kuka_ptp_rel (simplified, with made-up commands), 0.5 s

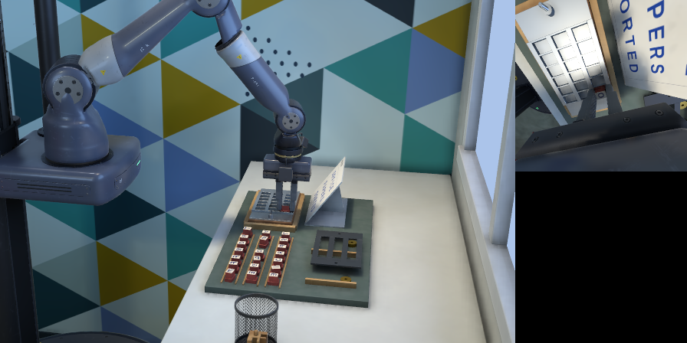R joints -13 61 80 0 39 -77, 536 114 59, -1 0 -100, 100 1 -1, 20. Torso joints 531. Base. Camera 736 -1554 785, -15 92 -36, 99 17 2

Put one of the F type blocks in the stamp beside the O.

PTP_REL {A1 5.79, A2 -6.30, A3 6.47, A4 -0.09, A5 -0.13, A6 -5.71}
GRIP(25.4)
